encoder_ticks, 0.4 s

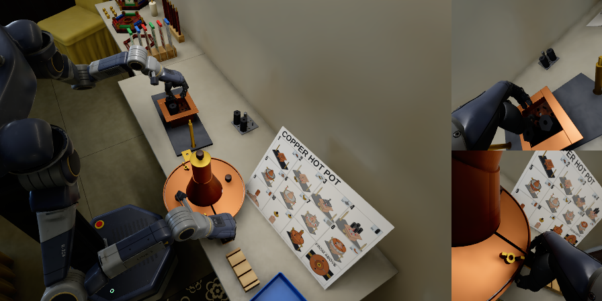R joints 104 45 -104 105 39 -53 8, 425 -353 829, 2 0 -100, 100 0 2, 37, tips 15 11 124, 15 83 126, 7 43 74, -10 40 66, -22 39 60. L joints 67 44 -80 113 28 -80 30, 479 228 924, 1 0 -100, -100 1 -1, 19, tips 15 -30 124, 23 -64 125, 6 -64 125, -10 -40 66, -21 -39 59. Torso joints 599. Base. Camera 287 -706 1741, 25 57 -79, 91 -41 -1
3226,2565,870,3245,2489,1441,2142,37,15,11,124,15,83,126,7,43,74,-10,40,66,-22,39,60,2805,2546,1134,3334,2369,1133,2391,19,15,-30,124,23,-64,125,6,-64,125,-10,-40,66,-21,-39,59,599,0,0,2048

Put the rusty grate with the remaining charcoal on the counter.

3225,2565,870,3245,2489,1441,2142,37,15,11,124,15,83,126,7,43,74,-10,40,66,-21,39,60,2835,2542,1127,3346,2375,1130,2379,22,15,-28,124,23,-65,125,6,-65,125,-10,-40,67,-21,-39,59,599,0,0,2048
